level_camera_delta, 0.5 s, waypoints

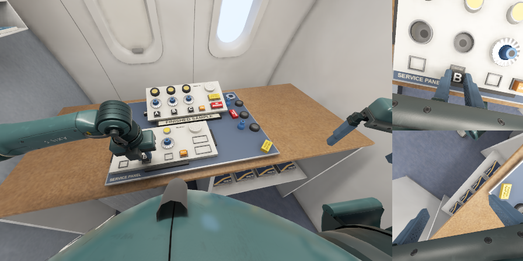R 410 267 188, 0 100 1, -90 0 43, 110. L -179 392 244, -3 99 17, 98 0 20, 23. Base. Head -7 47. Camera 468, 0 73 68, 100 0 0

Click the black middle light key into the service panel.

R500500500 L499506501500501500477 B500500500
